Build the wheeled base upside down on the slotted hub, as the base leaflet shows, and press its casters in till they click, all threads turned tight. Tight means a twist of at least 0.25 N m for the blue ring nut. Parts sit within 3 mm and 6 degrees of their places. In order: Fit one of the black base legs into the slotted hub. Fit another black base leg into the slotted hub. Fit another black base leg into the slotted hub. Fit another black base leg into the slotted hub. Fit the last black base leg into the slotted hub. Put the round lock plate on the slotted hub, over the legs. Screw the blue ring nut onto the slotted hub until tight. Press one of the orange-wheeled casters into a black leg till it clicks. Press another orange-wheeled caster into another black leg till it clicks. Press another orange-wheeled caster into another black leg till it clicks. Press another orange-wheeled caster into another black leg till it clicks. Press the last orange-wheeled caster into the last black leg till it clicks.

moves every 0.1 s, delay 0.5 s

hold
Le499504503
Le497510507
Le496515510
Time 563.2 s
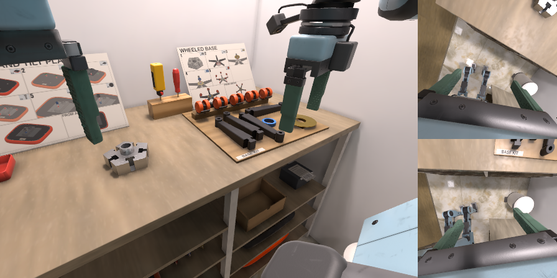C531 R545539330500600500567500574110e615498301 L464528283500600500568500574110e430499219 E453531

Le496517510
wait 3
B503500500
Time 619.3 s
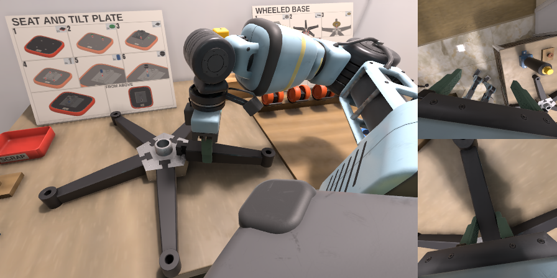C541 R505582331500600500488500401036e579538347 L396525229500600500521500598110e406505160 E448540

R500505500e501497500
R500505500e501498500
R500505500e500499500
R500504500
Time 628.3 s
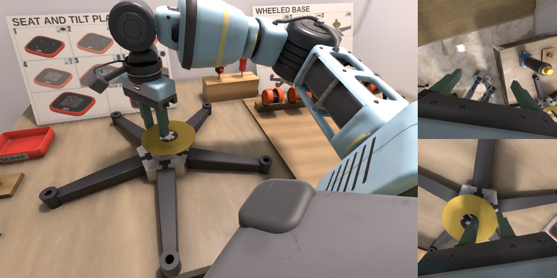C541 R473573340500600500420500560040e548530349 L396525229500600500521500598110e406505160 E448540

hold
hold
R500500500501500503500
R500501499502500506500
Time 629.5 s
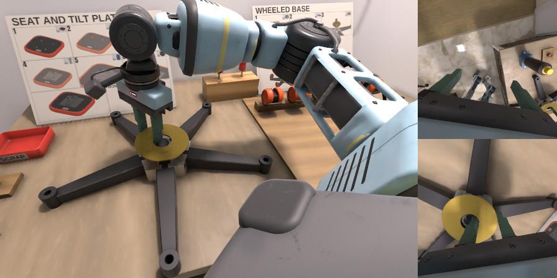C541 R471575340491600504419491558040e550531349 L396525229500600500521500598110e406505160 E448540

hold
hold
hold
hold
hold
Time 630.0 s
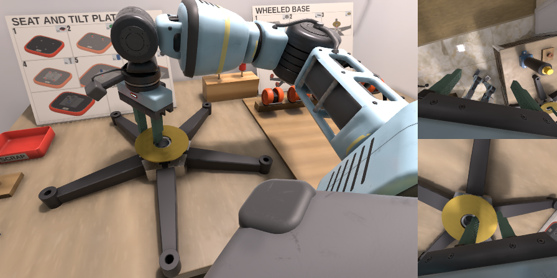C541 R471575340491600504419490558046e550531349 L396525229500600500521500598110e406505160 E448540

R501495500
R502485500
R514480501500499500500
R533485502500497499500
R551493505500495499500
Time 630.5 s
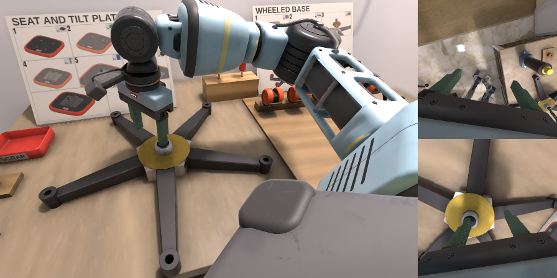C541 R471575340491600504419490558072e550531349 L396525229500600500521500598110e406505160 E448540

R560500506500494499500e556511497
R563504506499494499500e558516493
R564506505499494499500
R564506505499494498500
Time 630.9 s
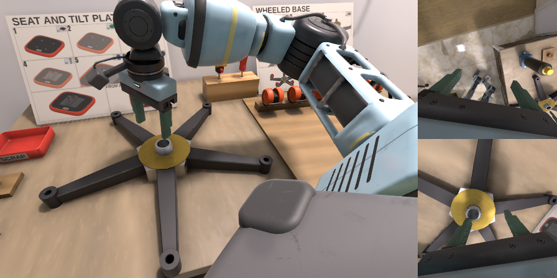C541 R478569341492600504418491557072e557529349 L396525229500600500521500598110e406505160 E448540

R564506506500494498500
R564506506500494498500
R563506506499494498500
R564505506499494498500
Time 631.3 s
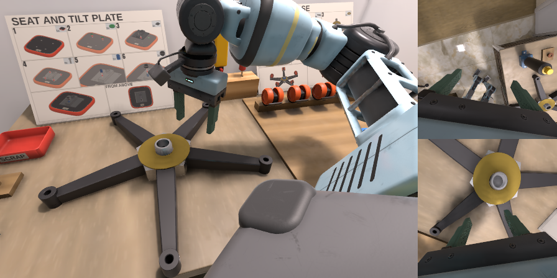C541 R504570343492600503414492550072e582534346 L396525229500600500521500598110e406505160 E448540

R563505506500494499500
R563506505500495499500e540516458
R563507505499495498500e539504453 Le500501499
R564506506499494498500e534498451
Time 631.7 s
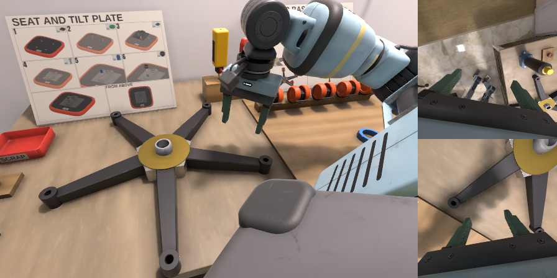C541 R531573345494600502409494542072e606542335 L396525229500600500521500598110e406505160 E448540

R564505506500494499500e529496451
R563505506500494499500e525495452
R563506506500494498500e518498459
R561505506501494498500e512502466
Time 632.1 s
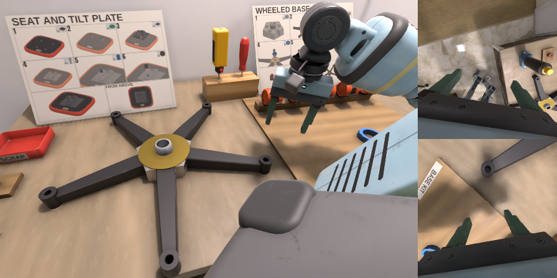C541 R558575348496600500406496534072e625548316 L396525229500600500521500598110e406505160 E448540

R558505506501494499500e509503471
R551505504500495499500
R541504504500496499500
R531503503500497499500
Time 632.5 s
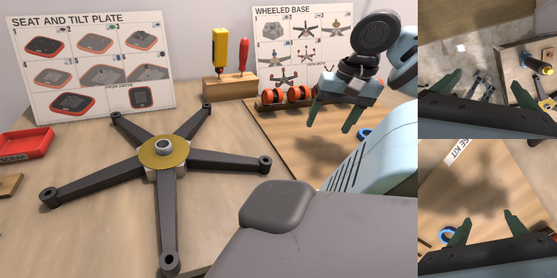C541 R586577350498600500403498526072e635547296 L396525229500600500521500598110e406505160 E448540

R522502502500498499500
R513501501
hold
hold
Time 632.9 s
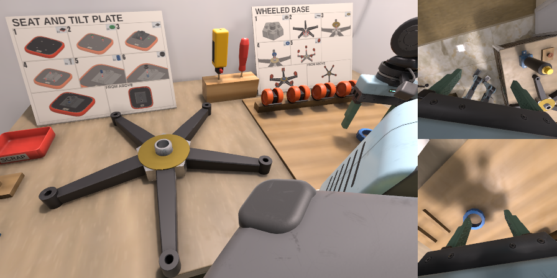C541 R608580352499600500402499519072e638549286 L396525229500600500521500598110e406506160 E448540

hold
hold
R499508501
R498516501
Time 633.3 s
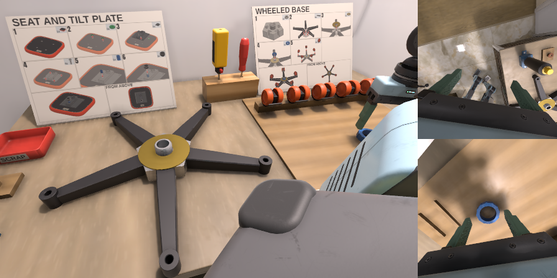C541 R615580353500600499401500517072e639549284 L396525229500600500521500598110e406506160 E448540

R499519501
R499516500
R499509500
hold
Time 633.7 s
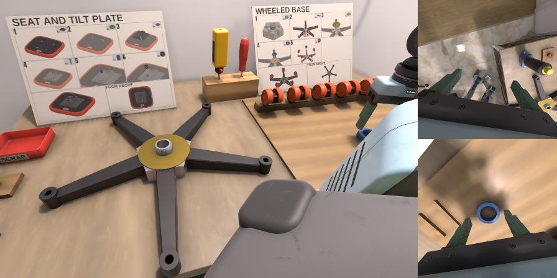C541 R614582353500600499401500517072e639549284 L396525229500600500521500598110e406506160 E448540

R500500500
hold
R500500500500499500460
R500500500500499500460
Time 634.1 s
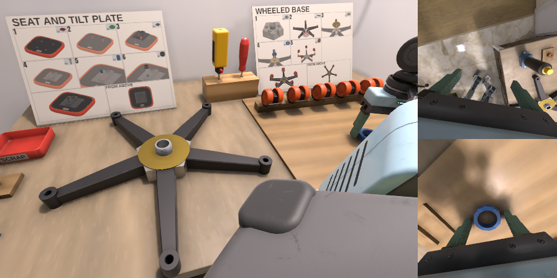C541 R614588353500600499401500517072e639551283 L396525229500600500521500598110e406506160 E448540

R500500500500500500460
R500500500500500500490
R500498500500500500490
R498490500500499500490
R492481499500497500500
R474480496500491500500
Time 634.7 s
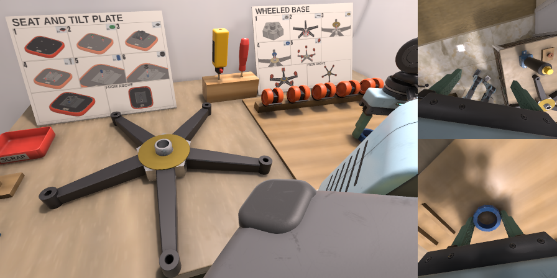C541 R614588353500600500401500516055e639551283 L396525229500600500521500598110e406506160 E448540

R454484494500485500500
R442489492500480500500
R436492492500478500500e490494532
R435495491500478500500e488492535
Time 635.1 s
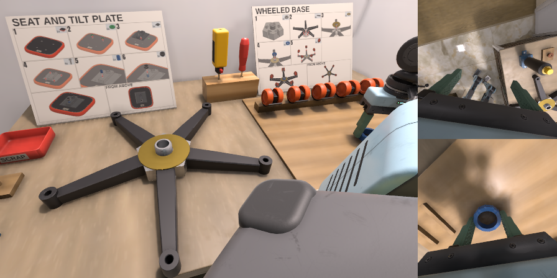C541 R613585353500600500401500515055e639550284 L396525229500600500521500598110e406506160 E448540

R434496491499477500500
R434495491499477501500
R434495492500477501500
R435495492500477501500
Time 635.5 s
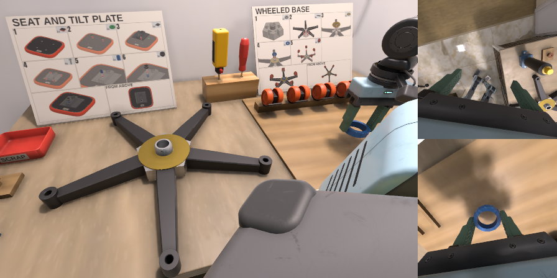C541 R593579350500600500400500491055e636548294 L396525229500600500521500598110e406506160 E448540

R434495491500477501500
R434495491500478500500
R435495491500478500500
R435495491499477501500
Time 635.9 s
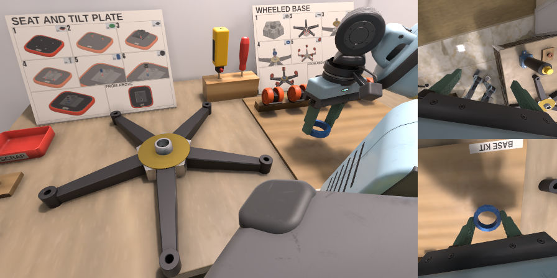C541 R565576346501600500409500459055e627545314 L396525229500600500521500598110e406505160 E448540

R435495492499477501500
R435495492500478501500
R434495491500478501500e436482521 Le500499500
R437496491500478501500
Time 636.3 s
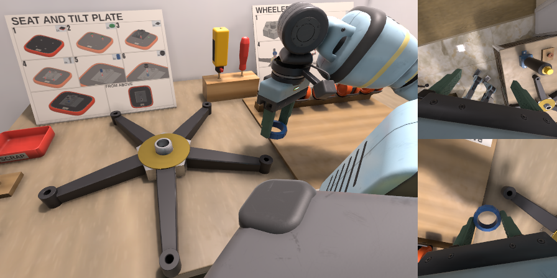C541 R537574342501600500428501431055e606541335 L396525229500600500521500598110e406505160 E448540

R442497492501480501500
R451502493500483501500
R460504495500486501500
R472505497500490501500
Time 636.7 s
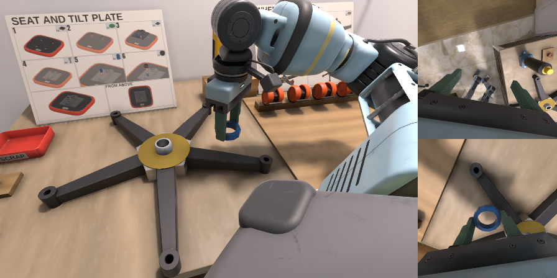C541 R509572339500600499455500411055e578535347 L396525229500600500521500598110e406505160 E448540

R483504498500494500500
R492503499
hold
R500500500500500501500
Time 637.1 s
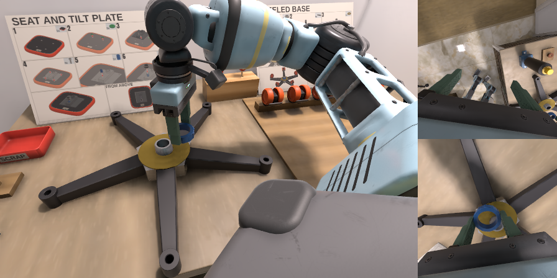C541 R485571336500600500482500402055e557531350 L396525229500600500521500598110e406505160 E448540

hold
hold
R500501500
R500503500
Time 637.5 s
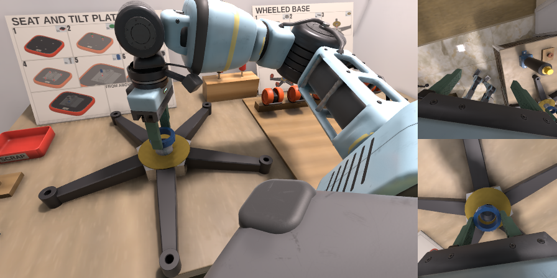C541 R479573335500600500490500401055e552531349 L396525229500600500521500598110e406505160 E448540

R500505500
R500506500e499505501
R500506500
R500506500
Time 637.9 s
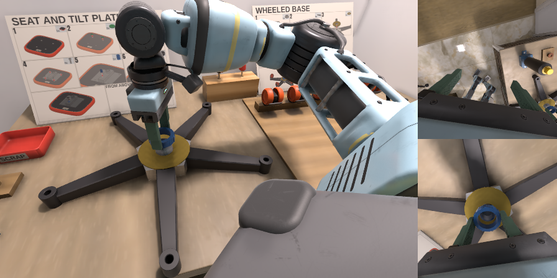C541 R479573335500600500490500401055e553531349 L396525229500600500521500598110e406505160 E448540

R500505500
R500507501
R500506501e501498501
R500506501e501495498
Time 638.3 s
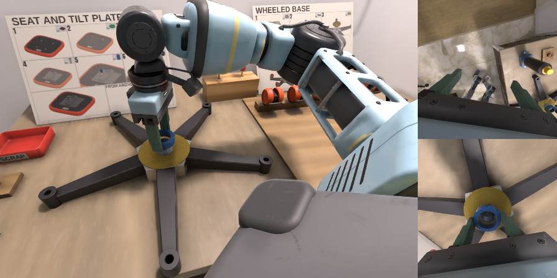C541 R479575335500600500490500401055e553533350 L396525229500600500521500598110e406505160 E448540

R500505501
R500505501500500500500
R500500501
hold
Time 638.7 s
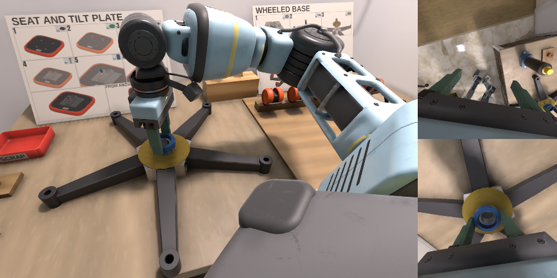C541 R479578335500600499490499401055e553533350 L396525229500600500521500598110e406505160 E448540

hold
hold
hold
hold
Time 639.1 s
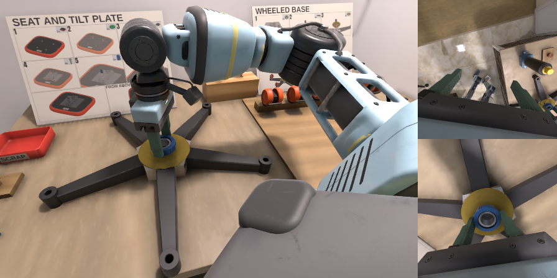C541 R479579335500600500490500401055e553532350 L396525229500600500521500598110e406505161 E448540

R500503500500514500500
R500505500500530499500
R500505501500544499500e499500500
R500505501500553499500e499501500
R500505501500557499500
R500505501500558499500e501499500
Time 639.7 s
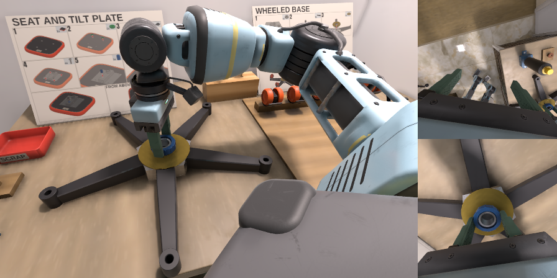C541 R479579335500600500488500401055e553532350 L396525229500600500521500598110e406505160 E448540

R500505501500559499500e499501500
R500505501500559499500e499501500
R500505501499558498500
R500505501499558498500
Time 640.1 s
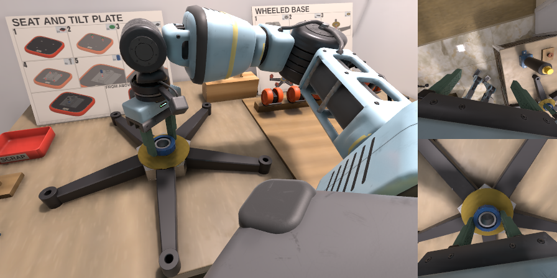C541 R478579335499600500429500430055e553531350 L396525229500600500521500598110e406505161 E448540

R500505501500559498500e499499500
R500505501500558498500
R500505501499558498500
R500505501499559498500e499499500
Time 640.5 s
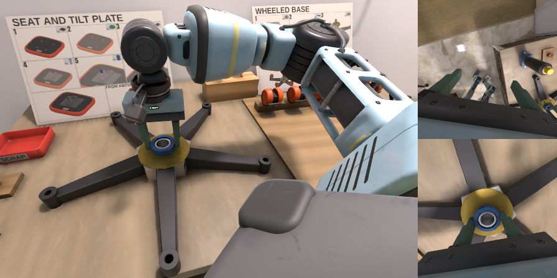C541 R479579335499600500400499507055e554530350 L396525229500600500521500598110e406505161 E448540

R500505501499559498500e499500500
R500505501499558498500e498497499
R499505501499559499500e497497499
R499505501499559499500e498500500
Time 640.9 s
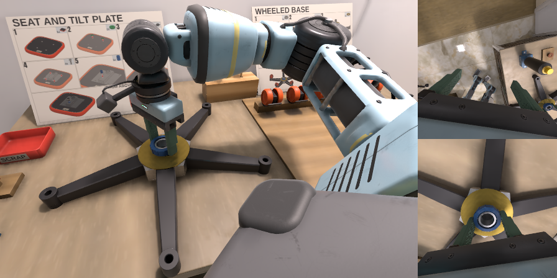C541 R479579335499600501440499580055e554529349 L396525229500600500521500598110e406506161 E448540

R500505501499558499500
R500505501499559500500
R500505501499559500500e500497499
R499505501499558500500
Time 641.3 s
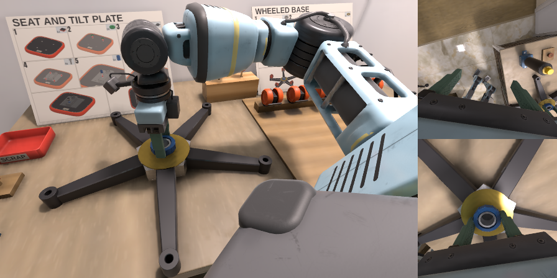C541 R479578335500600501520499598055e554526349 L396525229500600500521500598110e406505161 E448540

R499505501499558500500e500500500
R499505501499559500500
R500505501500558499500e500499500
R500505501500557499500e501499500
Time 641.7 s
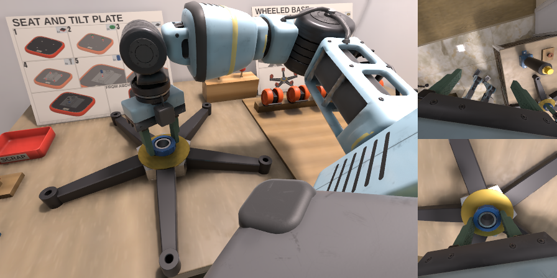C541 R479579335500600501587500549055e554525349 L396525229500600500521500598110e406506161 E448540

R500503501500549499500e499497499
R500501501500538499500
R500500501500522499500
hold
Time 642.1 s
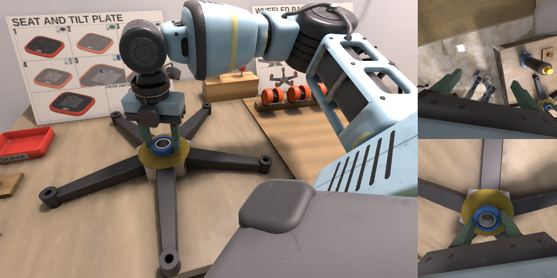C541 R479579335500600500594500466055e554524348 L396525229500600500521500598110e406505161 E448540

hold
hold
R500500500500501499511
hold
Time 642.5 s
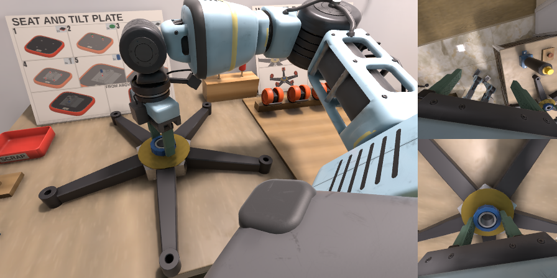C541 R479579335499600500556500417055e554522348 L396525229500600500521500598110e406505160 E448540

hold
R500500500
R500500500499492500500
R500500500499478500500
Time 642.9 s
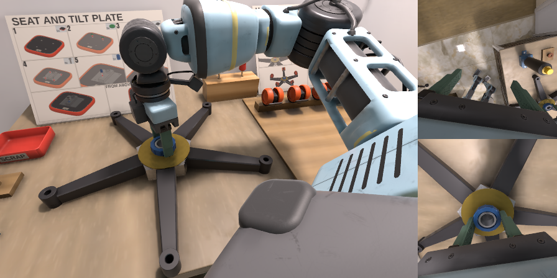C541 R479579335499600500553501415057e554522348 L396525229500600500521500598110e406505160 E448540

R500500500500463501500e501507502
R500500500500451501500
R500501500500444500500
R500500500500442500500e499504501
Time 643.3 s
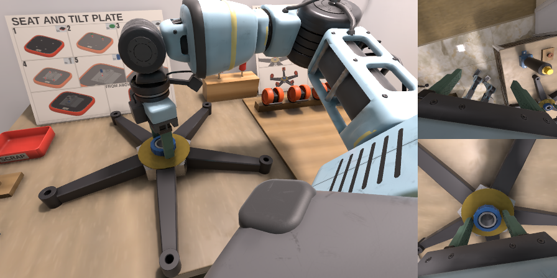C541 R479579335500600500553500416066e554522348 L396525229500600500521500598110e406505160 E448540

R500500500500441501500
R500500500499441501500
R500500500500442500500e499505501
R500500500500442500500
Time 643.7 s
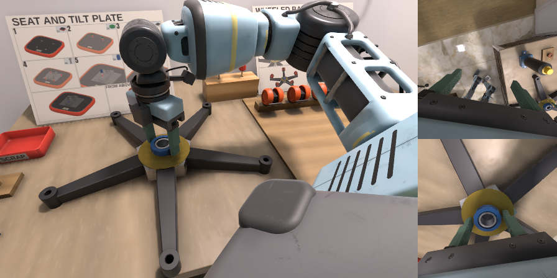C541 R479579335500600500592500460066e554524348 L396525229500600500521500598110e406505160 E448540

R500501500500442500500
R500500500500441501500e500505501
R500500500500441501500
R501500500499441500500
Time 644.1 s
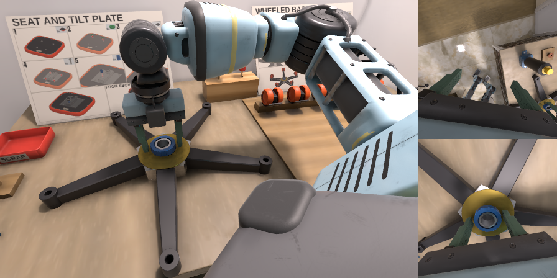C541 R479579335500600500590500544066e554526349 L396525229500600500521500598110e406506160 E448540

R500500501500442500500e500505501
R500500500500441501500
R500500500500441501500
R500500500500442500500e500504501
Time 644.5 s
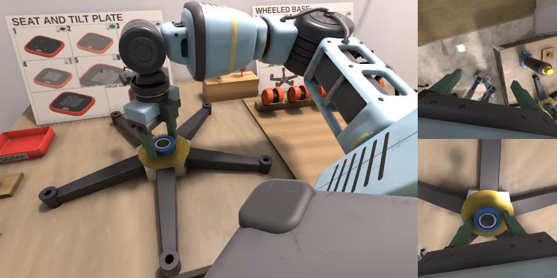C541 R479579335500600500524500597066e554527349 L396525229500600500521500598110e406505160 E448540

R500500500500441500500
R500500500500441501500
R500500500500441501500e501505501
R500500500500441500500
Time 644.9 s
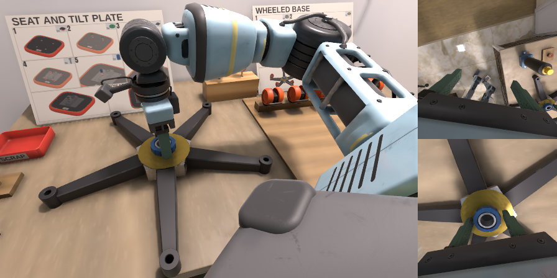C541 R479579335500600500442500581066e554528349 L396525229500600500521500598110e406505160 E448540

R500501500499442500500
R500500500499441501500e500504501
R500500500500441501500
R500500500500441501500
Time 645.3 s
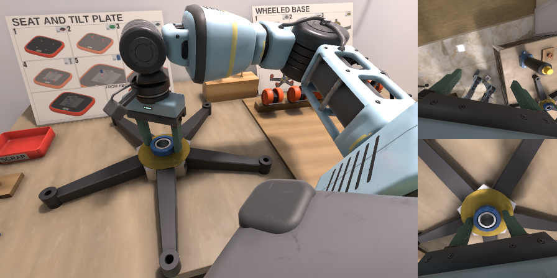C541 R479579335500600500400500508066e554530349 L396525229500600500521500598110e406505160 E448540

R500501500500446501500e499502500
R500500500500456501500
R500500500500470500500
R500499500500486500500
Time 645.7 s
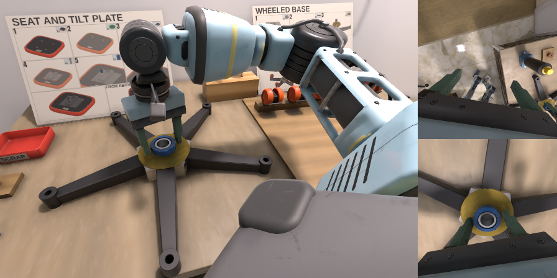C541 R479580335500600499429500430066e553532350 L396526229500600500521500598110e406506160 E448540

hold
hold
R500500501500501500460
R500500500500501500460
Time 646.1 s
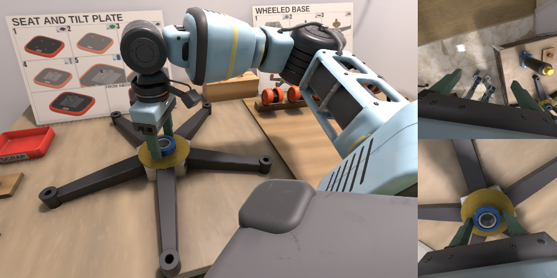C541 R479579335500600500493500400066e553532350 L396525229500600500521500598110e406505160 E448540

R500500500500500500460
R500500500500500500490
R500500500500503500490
R500502500500515500490e501503501
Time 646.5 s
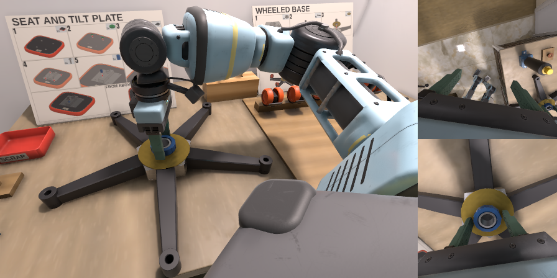C541 R479579335500600500500500400065e553532350 L396525229500600500521500598110e406505160 E448540

R500505500500529500500
R500505500500543499500
R500505500500554499500e499500500
R500505500500558499500e500501500
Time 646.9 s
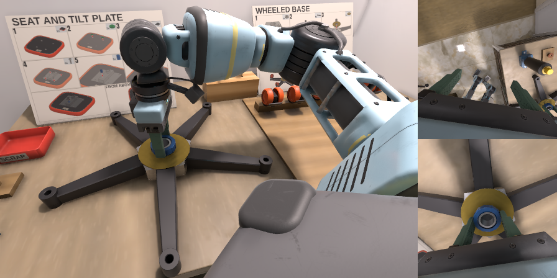C541 R479579335500600500499500400054e553532350 L396525229500600500521500598110e406505160 E448540

R500505500500559499500e499501500
R500505500500560498500e500499500
R500505500500560498500e498500500
R500505500500559498500
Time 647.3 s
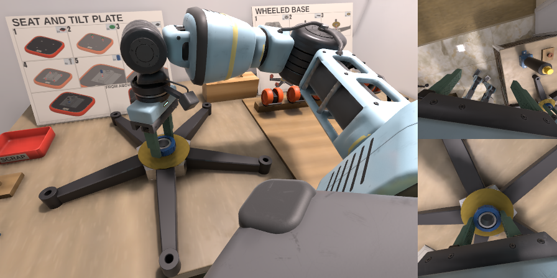C541 R479579335499600500453500412054e553532350 L396525229500600500521500598110e406506161 E448540

R500505500499559498500
R500505500499559498500e499499500
R500505500499559498500e497501500
R500505500498559498500e499500500
